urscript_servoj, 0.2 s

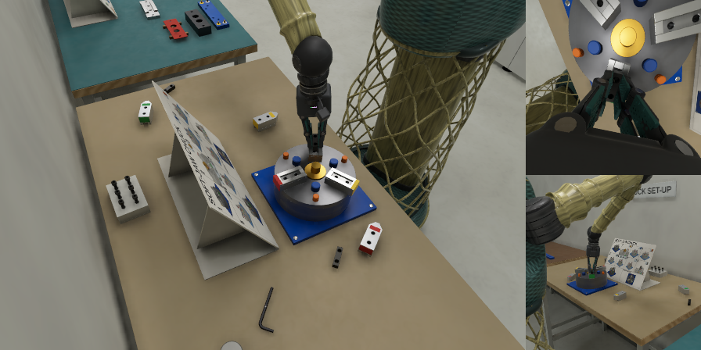R joints 113 15 47 110 109 43 34, 624 57 137, -6 13 -99, 67 -73 -14, 14. Torso joints 803. Base. Camera 1217 494 832, -44 -47 -76, -74 68 1
servoj([1.9635, 0.2623, 0.8190, 1.9148, 1.9018, 0.7511, 0.5976])
rq_move(224)
set_torso([0.803])
set_base([0.000, 0.000, 0.0000])

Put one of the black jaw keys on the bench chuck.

servoj([1.9979, 0.1794, 0.7795, 1.9122, 1.8538, 0.7789, 0.6854])
rq_move(254)
set_base([0.000, 0.000, -0.0008])
